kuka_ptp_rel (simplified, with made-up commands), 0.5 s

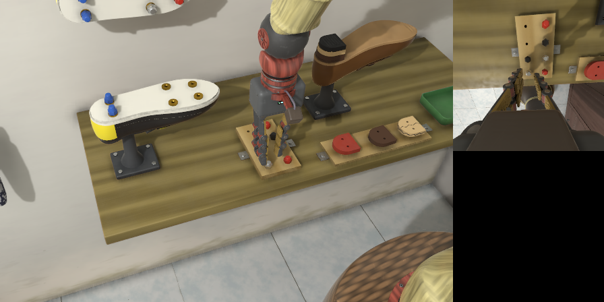R joints 2 11 42 99 1 26 6, 512 -11 66, 1 0 -100, -14 -99 -1, 26. Torso joints 245. Camera -60 391 787, 61 -32 -72, -45 -89 1

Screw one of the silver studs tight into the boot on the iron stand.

PTP_REL {A1 0.01, A2 2.77, A3 1.36, A4 -1.41, A5 -0.03, A6 -2.68, A7 -1.00}
